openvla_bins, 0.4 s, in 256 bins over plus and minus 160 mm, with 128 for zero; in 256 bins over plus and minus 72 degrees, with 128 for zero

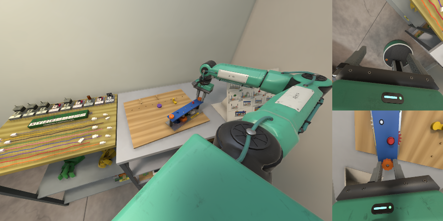R 231 -83 755, 0 72 70, -73 -48 49, 29. L -554 199 247, 0 72 69, 70 -50 52, 110. Base. Head -46 44. Camera 582, 0 -72 -70

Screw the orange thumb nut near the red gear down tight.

128 128 128 128 190 188 0 128 128 128 128 128 128 255 128 128 128 128 128
